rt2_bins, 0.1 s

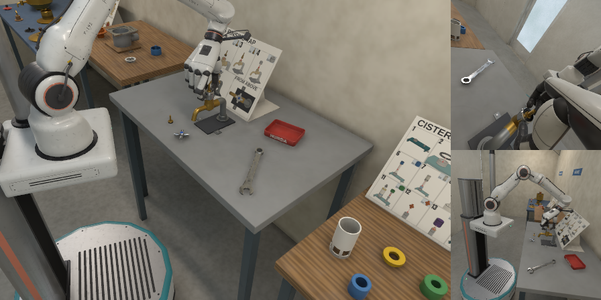R 537 144 972, -2 -3 -100, -70 -72 3, 24, tips 24 34 155, 24 99 156, 9 62 106, -14 57 94, -30 56 84. Base. Camera 223 -875 1570, 28 73 -62, 94 -33 4

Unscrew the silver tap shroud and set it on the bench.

0 128 129 128 129 128 89 221 128 131 128 128 125 128 128 128 128 128 128 128 128 128 128 128 128 128
